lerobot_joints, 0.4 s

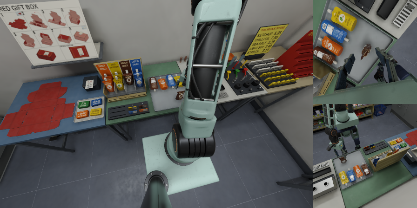R joints 9 30 -18 127 -140 -18 -19, 421 -170 132, 17 -3 -98, -67 -74 -10, 78. Torso joints 439. Base. Camera -15 121 758, 49 -10 -87, -20 -98 0
{"j1.pos": 9.1, "j2.pos": 30.0, "j3.pos": -18.4, "j4.pos": 126.9, "j5.pos": -140.2, "j6.pos": -18.4, "j7.pos": -19.1, "grip.pos": 57, "t1.pos": 438.7, "forward.pos": 0.0, "left.pos": 0.0, "turn_left.pos": 0.0}

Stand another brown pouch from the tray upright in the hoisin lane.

{"j1.pos": 39.7, "j2.pos": 30.3, "j3.pos": 12.7, "j4.pos": 133.7, "j5.pos": -139.7, "j6.pos": -0.5, "j7.pos": -54.9, "grip.pos": 61, "t1.pos": 438.7, "forward.pos": 0.0, "left.pos": 0.1, "turn_left.pos": 0.0}
